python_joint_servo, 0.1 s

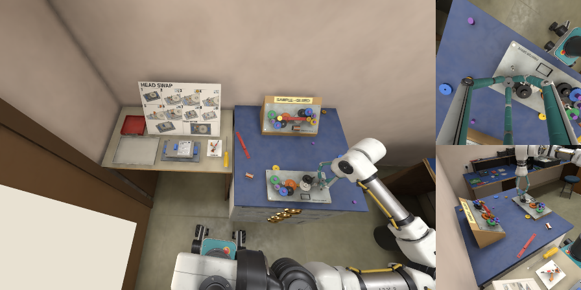R joints 106 86 -90 124 97 -99 -56, 438 -444 64, 0 0 -100, -8 100 0, 21, tips 0 -16 199, 14 9 199, -15 9 199. Torso joints 296. Base. Camera 110 -2 907, 47 7 -88, 13 -99 -1
arm.servo_j([1.842, 1.497, -1.565, 2.173, 1.690, -1.730, -0.969])
arm.gripper.move(0.021)
arm.move_thumb(0.000, -0.016, 0.199)
arm.move_index(0.014, 0.009, 0.199)
arm.move_middle(-0.015, 0.009, 0.199)
torso.move(0.296)
base.move(0.000, 0.000, 0.000)

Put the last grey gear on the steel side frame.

arm.servo_j([1.836, 1.499, -1.569, 2.174, 1.684, -1.722, -0.970])
arm.gripper.move(0.006)
arm.move_thumb(0.000, -0.006, 0.196)
arm.move_index(0.001, 0.000, 0.194)
arm.move_middle(-0.001, 0.001, 0.194)
